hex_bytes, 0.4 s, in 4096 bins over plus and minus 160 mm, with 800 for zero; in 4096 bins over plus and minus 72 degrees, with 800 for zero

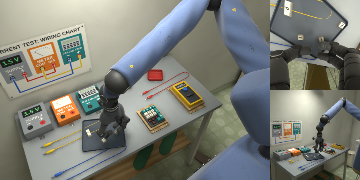R -90 895 565, 0 100 0, 76 0 65, 14, tips 0 -19 159, 15 17 161, -15 17 160. Camera 954, 0 74 68, 100 -1 0

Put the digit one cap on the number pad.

85E5F293C7FE7FF7C4E86800800800800800800800800800
